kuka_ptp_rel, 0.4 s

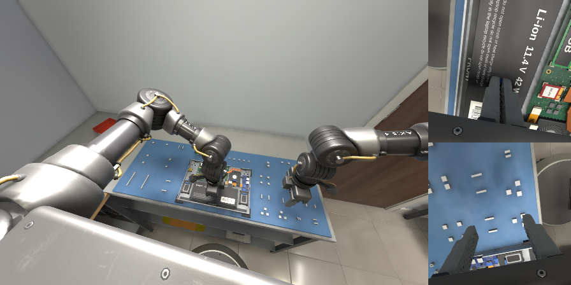R joints 97 30 -115 125 -69 -7 90, 410 -206 138, -1 0 -100, -100 -5 1, 60. L joints 84 9 -116 112 -67 -15 103, 390 84 52, -1 0 -100, 100 4 -1, 3. Torso joints 798. Base. Head 14 48. Camera 127 19 692, 65 16 -74, 24 -97 0

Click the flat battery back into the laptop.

R: PTP_REL {A1 -0.01, A2 0.07, A3 -0.01, A4 -0.02, A5 0.02, A6 0.00, A7 -0.09}
L: PTP_REL {A1 -0.90, A2 -0.10, A3 -0.39, A4 -1.02, A5 0.43, A6 -0.59, A7 -0.88}
L: GRIP(0.1)
